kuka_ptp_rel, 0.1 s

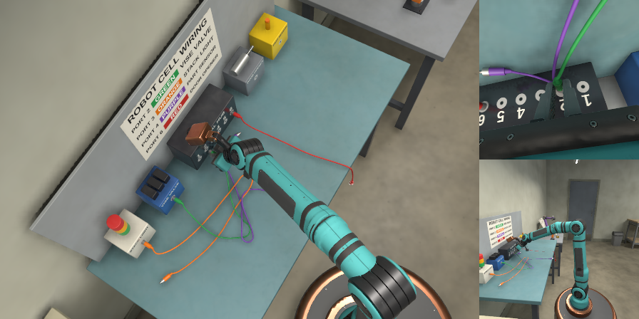R joints 24 2 112 28 30 -41, 746 -247 880, 65 -3 -76, 5 100 0, 13. Camera 236 185 2381, 26 -28 -92, -87 -48 -10

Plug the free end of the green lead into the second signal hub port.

PTP_REL {A1 -0.18, A2 0.31, A3 -0.34, A4 -0.19, A5 -0.06, A6 0.30}
GRIP(0.0)
